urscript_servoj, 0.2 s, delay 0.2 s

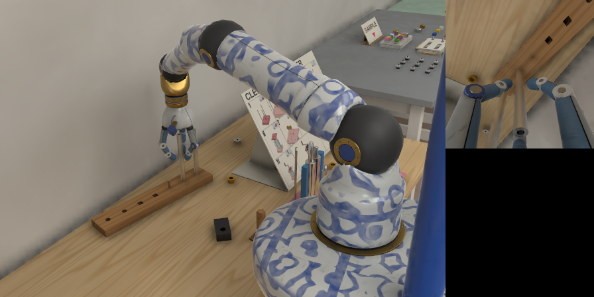R joints 20 69 -22 55 26 60 -32, 597 -307 112, 1 2 -100, 99 -17 1, 28, tips 0 -22 146, 19 11 146, -19 11 146. Torso joints 585. Base. Camera -45 716 785, 39 -78 -48, -90 -42 -5
servoj([0.3550, 1.2026, -0.3898, 0.9552, 0.4454, 1.0543, -0.5616])
rq_move(205)
set_thumb([0.000, -0.022, 0.146])
set_index([0.019, 0.011, 0.146])
set_middle([-0.019, 0.011, 0.146])
set_torso([0.585])
set_base([0.000, 0.000, 0.0000])

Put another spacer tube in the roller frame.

servoj([0.3546, 1.2015, -0.3898, 0.9567, 0.4452, 1.0533, -0.5621])
rq_move(225)
set_thumb([0.000, -0.015, 0.146])
set_index([0.014, 0.008, 0.146])
set_middle([-0.014, 0.008, 0.146])
